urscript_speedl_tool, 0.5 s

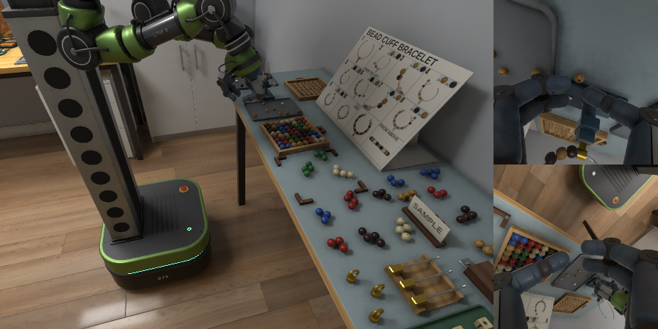R -16 350 703, -7 97 25, -86 -18 48, 13, tips 0 -16 129, 12 14 130, -12 14 130. L 47 490 1023, 41 91 -5, -38 22 90, 12, tips 0 16 129, 12 -14 131, -12 -14 131. Base. Camera 1308, 0 63 77, 100 0 0

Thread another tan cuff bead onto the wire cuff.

speedl(in_tool([0.000, 0.000, 0.000, 0.00, 0.00, 0.00]), a=5) # right
rq_move(229) # right
set_thumb([0.000, 0.000, 0.000]) # right
set_index([0.000, 0.000, 0.000]) # right
set_middle([0.000, 0.000, 0.000]) # right
speedl(in_tool([0.006, 0.004, 0.016, 0.00, 0.00, 0.00]), a=5) # left
rq_move(229) # left
set_thumb([0.000, 0.000, 0.000]) # left
set_index([0.000, 0.000, 0.000]) # left
set_middle([0.000, 0.000, 0.000]) # left
set_base([0.000, 0.000, 0.000])
